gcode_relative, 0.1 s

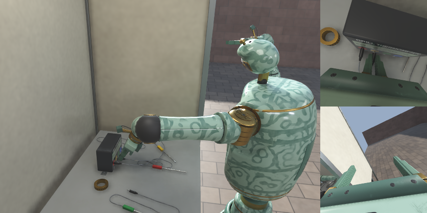R 393 -444 488, 86 51 -7, 49 -85 -16, 110. L 538 337 47, 46 25 -85, 47 -88 0, 9. Base. Camera -154 1031 735, 52 -75 -41, -81 -58 3

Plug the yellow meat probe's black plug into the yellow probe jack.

T2 G91 G1 X3.0 Y1.6 Z-0.6 A0.0 B0.0 C0.0 S0.0
